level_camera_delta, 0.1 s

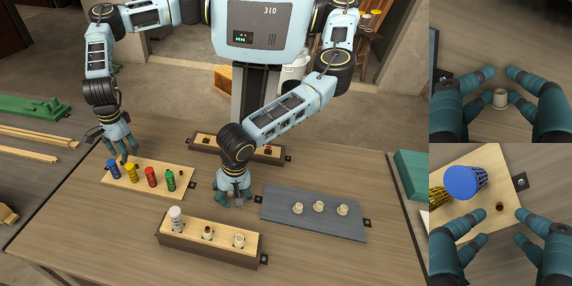R -291 549 534, 0 100 0, -80 0 60, 34, tips 19 -25 131, 19 25 131, -19 25 131, -19 -25 131. L 42 583 385, 0 100 4, -100 0 -9, 10, tips 19 13 130, 19 -13 130, -19 -17 131, -19 17 131. Base. Camera 598, -1 69 72, 100 1 0

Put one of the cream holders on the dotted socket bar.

R500500500t500500500i500500500m500500500r500500500 L501497500500500500499t500500500i500500500m500503499r500497499 B500500500
